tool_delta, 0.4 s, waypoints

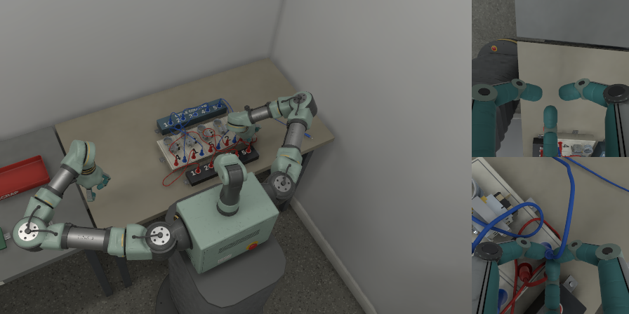R 240 1488 1185, 37 82 43, 76 0 -65, 7, tips 0 -15 133, 9 7 131, -6 7 130. L -364 1353 758, 0 100 0, -91 0 42, 24, tips 0 20 133, 17 -10 132, -17 -10 133. Base. Camera 1540, 9 81 57, 99 -11 0

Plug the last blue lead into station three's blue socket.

R497502503500459500493t500507496i494494496m501496498 L500500500500500500501t500500500i500500501m500500500 B500500500
